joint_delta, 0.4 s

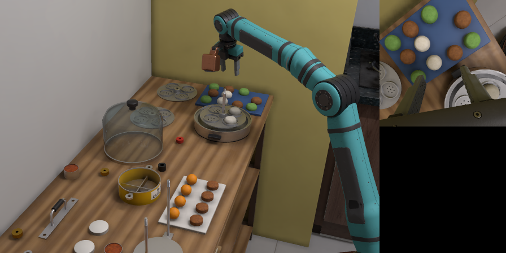R joints 50 23 62 -12 92 -104, 563 -664 179, -12 -17 -98, -80 59 0, 57. Camera 660 1252 1019, 3 -86 -50, -100 -5 3

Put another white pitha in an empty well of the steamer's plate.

R531571472496467552500
